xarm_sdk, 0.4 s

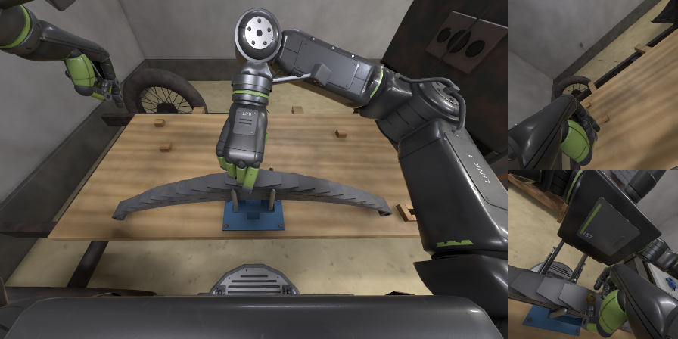R 296 5 187, -1 1 -100, -98 19 2, 16, tips 17 25 106, 17 69 108, 6 44 74, -10 40 66, -22 39 59. L 414 277 280, 0 0 -100, -100 -1 0, 0, tips 21 -44 80, 17 -48 124, 6 -44 74, -10 -40 66, -23 -38 60. Base. Head 0 52. Camera 97 2 467, 61 0 -79, 0 -100 0
right.set_servo_cartesian([295.8, 5.0, 187.1, 179.1, 0.6, -101.2])
right.set_gripper_position(139)
right.move_thumb(17.1, 25.4, 106.5)
right.move_index(17.2, 68.6, 107.9)
right.move_middle(6.4, 43.6, 73.9)
right.move_ring(-9.9, 40.0, 66.2)
right.move_little(-21.6, 39.4, 59.4)
left.set_servo_cartesian([414.4, 277.2, 279.5, -179.8, -0.1, -89.5])
left.set_gripper_position(0)
left.move_thumb(20.9, -44.1, 80.2)
left.move_index(17.2, -47.5, 124.4)
left.move_middle(6.0, -43.7, 74.3)
left.move_ring(-10.1, -39.9, 66.3)
left.move_little(-22.6, -38.3, 60.2)
base.move(0.0, 0.0, 0.0)
head.move(-0.2, 52.0)

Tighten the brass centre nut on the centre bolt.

right.set_servo_cartesian([295.6, 4.6, 186.8, 179.7, 0.3, -81.2])
right.set_gripper_position(136)
right.move_thumb(17.1, 25.5, 106.5)
right.move_index(17.1, 68.6, 107.9)
right.move_middle(6.4, 43.8, 73.5)
right.move_ring(-10.0, 39.9, 66.2)
right.move_little(-21.0, 39.5, 58.9)
left.set_servo_cartesian([414.1, 276.8, 279.8, -179.7, -0.1, -89.5])
left.move_thumb(20.8, -44.0, 80.1)
left.move_index(17.1, -48.1, 124.2)
left.move_middle(5.9, -43.4, 74.9)
left.move_ring(-10.2, -39.9, 66.2)
left.move_little(-22.4, -38.2, 60.5)
